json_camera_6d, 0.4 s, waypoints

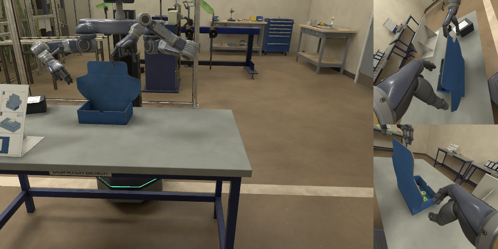R -642 -233 1555, 42 81 41, 55 13 -83, 30, tips 15 24 125, 24 69 126, 6 69 125, -10 40 66, -21 39 60. L -330 -333 1511, -1 92 39, 85 -19 49, 96, tips 15 12 123, 23 -105 124, 7 -106 125, -10 -40 66, -21 -39 59. Base. Camera 601, 2 -92 -40
{"right": {"position": [-0.642, -0.233, 1.555], "rotation": [0.726, -0.568, 0.388, 0.546, 0.133, -0.827], "gripper": 0.030, "thumb": [0.015, 0.024, 0.125], "index": [0.024, 0.069, 0.126], "middle": [0.006, 0.069, 0.125], "ring": [-0.010, 0.040, 0.066], "little": [-0.021, 0.039, 0.060]}, "left": {"position": [-0.330, -0.333, 1.511], "rotation": [-0.522, -0.337, 0.783, 0.853, -0.193, 0.486], "gripper": 0.096, "thumb": [0.015, 0.012, 0.123], "index": [0.023, -0.105, 0.124], "middle": [0.007, -0.106, 0.125], "ring": [-0.010, -0.040, 0.066], "little": [-0.021, -0.039, 0.059]}, "base": [0.000, 0.000, 0.000]}

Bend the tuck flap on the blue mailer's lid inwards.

{"right": {"position": [-0.645, -0.254, 1.569], "rotation": [0.808, -0.558, 0.188, 0.335, 0.173, -0.926], "gripper": 0.031, "thumb": [0.015, 0.024, 0.125], "index": [0.024, 0.070, 0.126], "middle": [0.006, 0.070, 0.125], "ring": [-0.010, 0.040, 0.067], "little": [-0.021, 0.039, 0.059]}, "left": {"position": [-0.342, -0.380, 1.548], "rotation": [-0.677, -0.299, 0.673, 0.736, -0.258, 0.626], "gripper": 0.096, "thumb": [0.015, 0.012, 0.123], "index": [0.023, -0.105, 0.124], "middle": [0.007, -0.106, 0.125], "ring": [-0.010, -0.040, 0.066], "little": [-0.021, -0.040, 0.059]}, "base": [0.000, 0.000, 0.000]}
